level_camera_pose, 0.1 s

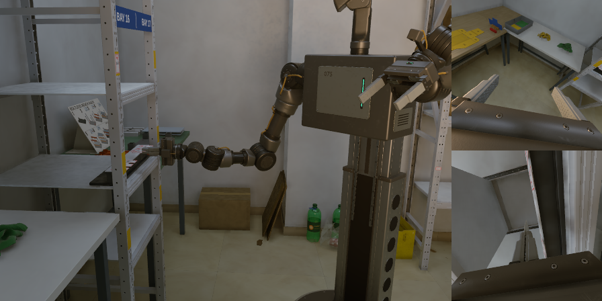R -336 413 1617, -100 -2 8, -2 100 0, 0. L 355 116 919, -77 58 -28, -34 0 94, 110. Base. Camera 1380, 0 25 97, 100 0 0
R416603654400498508498600500000 L589529480423558472466500594110 B500500500

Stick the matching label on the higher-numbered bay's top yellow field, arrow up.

R426597659401493508493600500000
